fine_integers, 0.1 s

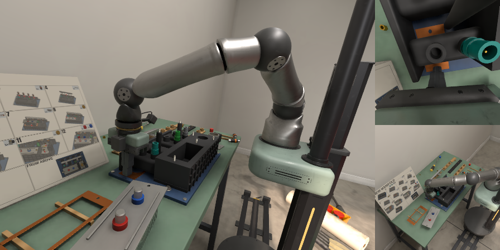R 455 466 28, 0 0 -100, -99 10 0, 0. Base. Camera 136 852 311, 35 -90 -26, -91 -39 12
45483,46623,2794,21020,-23274,25,0,0,0,0

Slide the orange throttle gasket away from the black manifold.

45428,45167,2786,21022,-23279,19,0,1,-17,-3
